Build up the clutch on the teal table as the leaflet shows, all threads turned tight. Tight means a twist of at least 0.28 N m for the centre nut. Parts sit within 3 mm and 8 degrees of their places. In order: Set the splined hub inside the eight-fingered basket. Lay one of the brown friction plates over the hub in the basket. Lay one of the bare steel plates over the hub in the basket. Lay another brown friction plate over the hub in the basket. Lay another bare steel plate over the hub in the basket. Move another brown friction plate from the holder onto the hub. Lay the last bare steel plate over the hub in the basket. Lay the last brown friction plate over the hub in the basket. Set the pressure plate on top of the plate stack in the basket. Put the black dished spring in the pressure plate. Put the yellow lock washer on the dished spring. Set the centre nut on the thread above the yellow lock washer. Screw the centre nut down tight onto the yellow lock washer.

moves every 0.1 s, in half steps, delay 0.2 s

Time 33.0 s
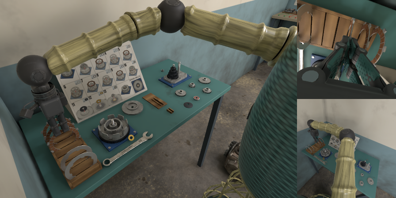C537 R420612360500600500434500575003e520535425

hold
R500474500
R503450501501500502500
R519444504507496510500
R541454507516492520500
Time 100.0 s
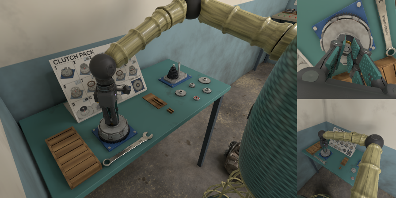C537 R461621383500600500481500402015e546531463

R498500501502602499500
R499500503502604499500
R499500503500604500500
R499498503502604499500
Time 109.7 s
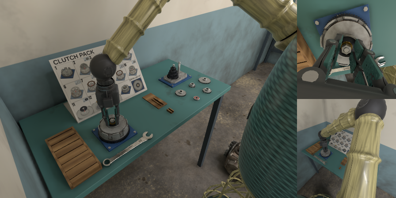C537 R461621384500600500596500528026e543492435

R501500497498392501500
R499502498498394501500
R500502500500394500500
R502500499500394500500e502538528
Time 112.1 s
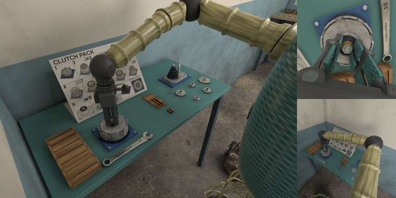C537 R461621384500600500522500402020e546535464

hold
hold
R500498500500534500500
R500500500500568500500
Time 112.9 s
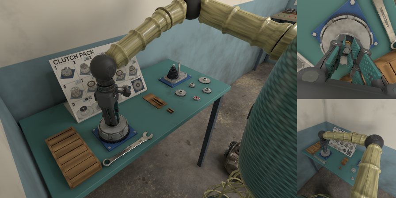C537 R461622383500600500462500408016e546532463

R499498503500602500500
R499498503500604500500
R499498503502602499500
R499498503502602499500
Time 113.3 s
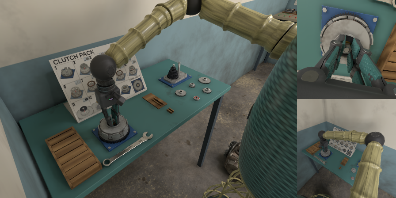C537 R461622383500600500412499452016e545528462

R499498503502602499500
R499498503500602500500
R499498503500600500500
R499498503502602499500
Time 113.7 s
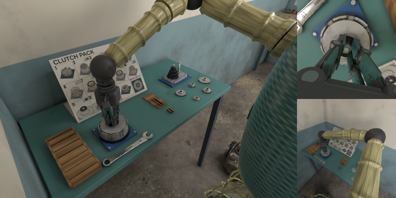C537 R461622383500600500404500527015e545522459

R499498503501602497500
R499498503502602499500e498460475
R499498503502606499500
R499498503502606499500
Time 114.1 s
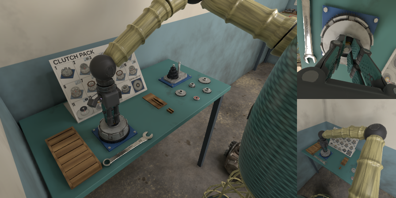C537 R461622383500600500459500591015e544513454

R499498503502606499500
R499496503502606499500e496452462
R499496503502606499500
R499496503502608499500
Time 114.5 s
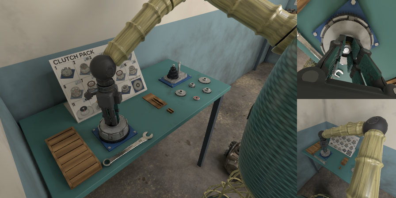C537 R461622383500600499538501592015e544505447

R499496503502612499500
R499496503502612499500
R498496504502612499500e494444434
R498494504502600499500
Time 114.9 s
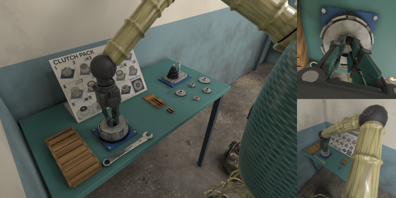C537 R461622383500600499594501533015e543495438

R498494504503580498500
R498494504503552501511
R498494504503524501500
hold
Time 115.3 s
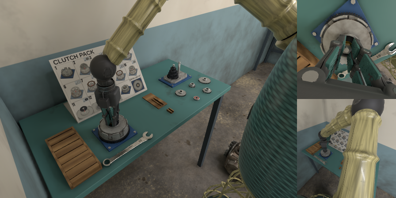C537 R461622383500600499597500474015e542487427

hold
R500500500500480500500
R502500499500448500500
R502502499500422500500
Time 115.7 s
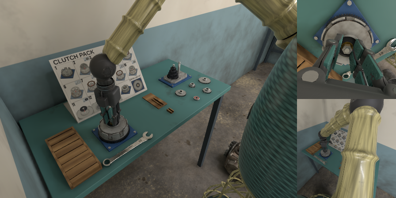C537 R461622384500600500596500473026e542486426

R500502500500402500500
R500500500500390500500
R502500499498388501500
R502502499498390501500e506544544
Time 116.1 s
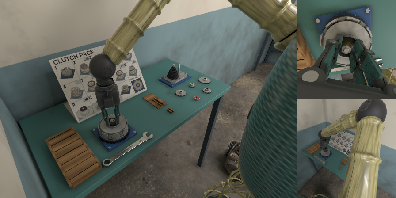C537 R461621384500600500593500536026e542493436

R500502500500392500500
R499500498501394502500
R499500498498394501500
R502500499498394501500
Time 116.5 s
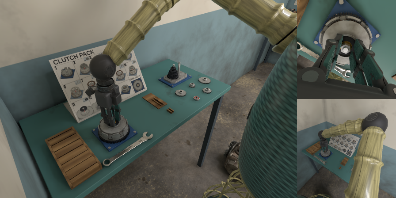C537 R461622384500600500536500593026e543503446

R501500502500394500500
R500500500500394500500
R499500498500396500500
R500502500498398501500
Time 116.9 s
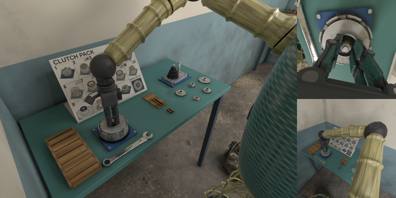C537 R461621384500600500448500585026e545515455

R502500499498398501500e504524517
R501500497501398502500
R499500498501398502500
R500502500500398500500
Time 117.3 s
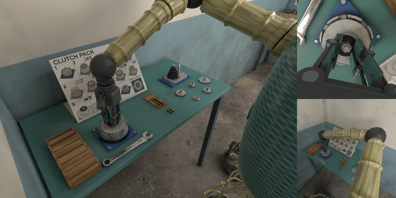C537 R461621384500600500403500524026e545521459

R501500502500398500500
R502500499500398500500
R501500497500400500500
R499500498498400501500
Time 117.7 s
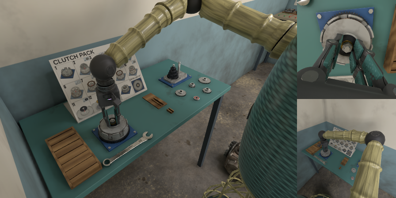C537 R461622384500600500414500449026e545527461

R499500498498398501500
R500500500500398500500
R500500500501402502500
R500500500501416502500
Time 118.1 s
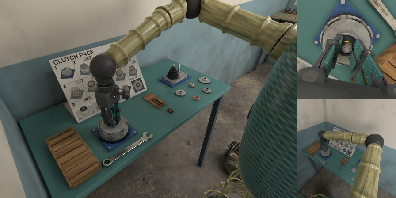C537 R461622384500600500474500403026e545533463

R500500500500436500474
R500500500500464500500
R501500497500488500500
hold
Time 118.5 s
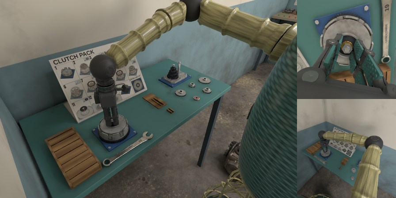C537 R461622384500600500521500402026e546535464

R500500500
hold
hold
hold
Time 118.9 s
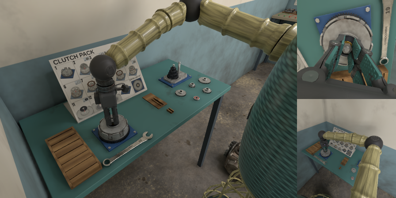C537 R461622383500600500524500403016e546535464

hold
hold
R500500500500534500500
R500500500500570500500
R500500500500588500500
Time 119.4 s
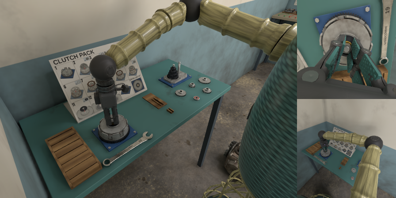C537 R461622383500600500513500401015e546535464

R499498503500598500500
R499498503502602499500
R499498503502602499500
R499498503500602500500
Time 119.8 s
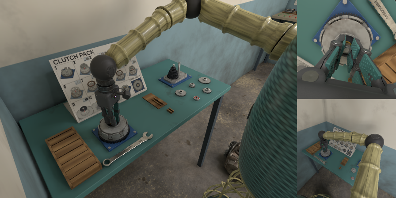C537 R461622383500600500445500417015e545530462

R499498503500602500500
R499498503501602497500
R499498503501602497500
R499498503502602499500
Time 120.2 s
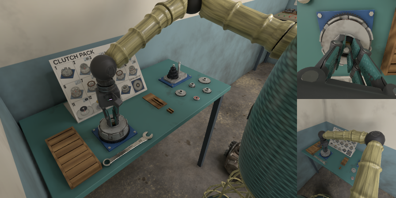C537 R461622383499600500405499470015e545526461

R499498503502602499500
R499498503502602499500
R499498503502602499500
R499498503502602499500
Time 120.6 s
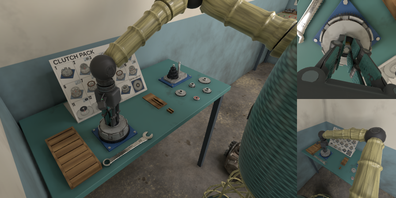C537 R461622383500600500416500554015e545519457

R499496503502588499500
R499496503502572499500
R499496503502564499500
R499496503502562499500
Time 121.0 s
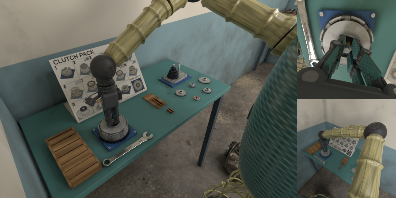C537 R461622383500600500462500592015e544514454

R499496503502562499500
R499496503502562499500
R499496503502562499500
R499496503502562499500
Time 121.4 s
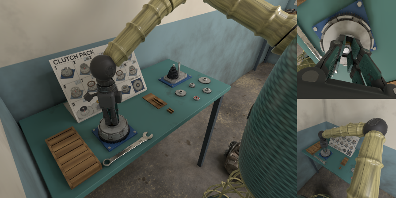C537 R461622383500600499508501600015e544509451

R499496503502548499500
R499496503502532499500
R499496503502524499500
R499496503502522499500
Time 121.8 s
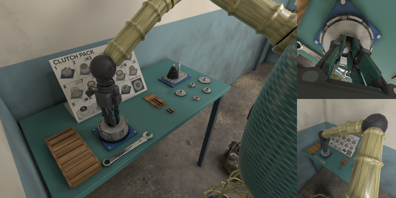C537 R461622383500600499548501588015e544504447

R499496503501522502500
R499496503501522502500
R499496503502522499500
R499496503502522499500
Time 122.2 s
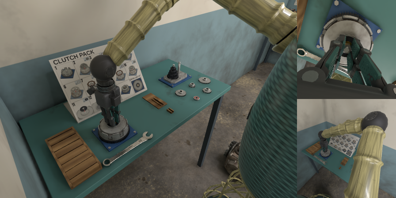C537 R461622383500600500559501580015e543503446

R499496503500522500500
R499496503500522500500
R499496503500522500500
R499496503503522501500
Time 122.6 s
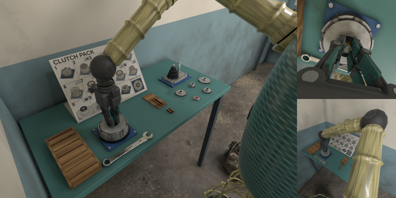C537 R461622383500600499573500569015e543501444

R499496503503522501500
R499496503500522500500
R500500500500492500500
hold
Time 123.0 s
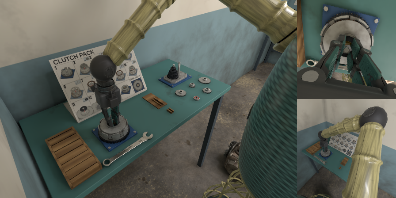C537 R461622383500600500582500557016e543499442

hold
hold
R500500500500500500500
R500500500500508500500
R500500500500524500500
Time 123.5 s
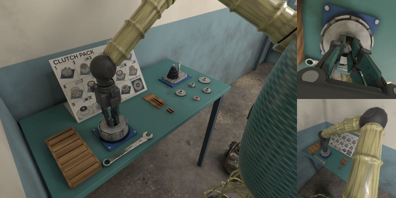C537 R461622383500600500578500562015e543499442

R500500500500530500500
R500500500502520499500
hold
hold
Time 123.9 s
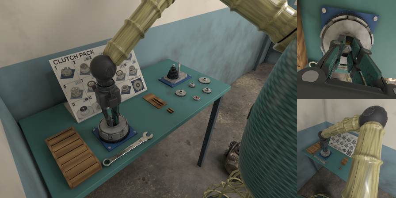C537 R461622383500600500586500551016e543498440

R500500500500502500512
hold
hold
hold
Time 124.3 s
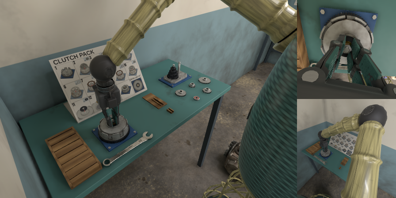C537 R461622383500600500587500550020e543497440

R500496500
R500474500
R503448498500498500500
R526424485500480500500
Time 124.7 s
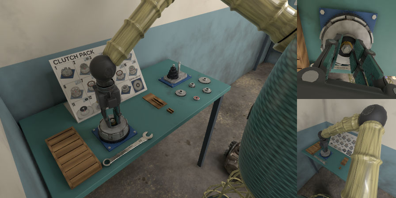C537 R461621383500600500587500549028e544496440

R554412469500460500500
R570408458500446500500
R574412455500442500532
R562436463499458498500
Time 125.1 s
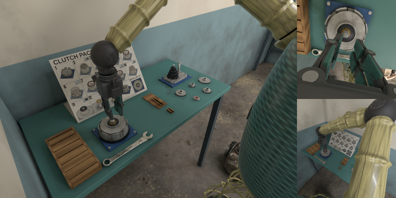C537 R467607380500600500578500562028e550489442

R547464473499480498500
R527484482499492498500
hold
hold
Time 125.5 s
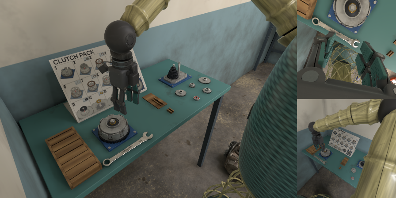C537 R480593372499600500556500583060e559482446

hold
hold
hold
hold
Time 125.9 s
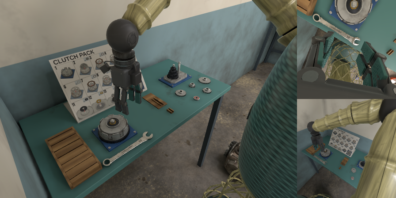C537 R481592371500600500555500583060e560482446

hold
hold
hold
hold
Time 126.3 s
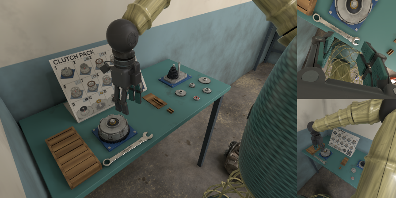C537 R481592371500600500555500583060e560482446

hold
hold
hold
